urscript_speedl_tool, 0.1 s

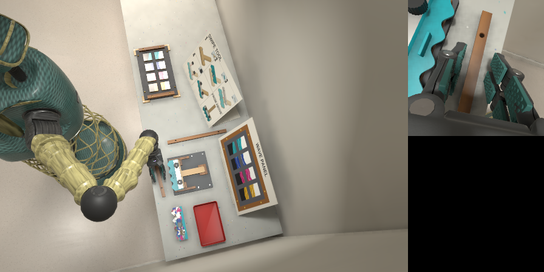R -122 1562 326, 17 80 -58, -96 0 -28, 38. Base. Camera 1601, 7 94 33, 100 -7 0

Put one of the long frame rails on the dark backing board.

speedl(in_tool([-0.005, 0.001, 0.014, 0.00, 0.00, 0.00]), a=5)
rq_move(168)
set_base([0.000, 0.000, 0.00])
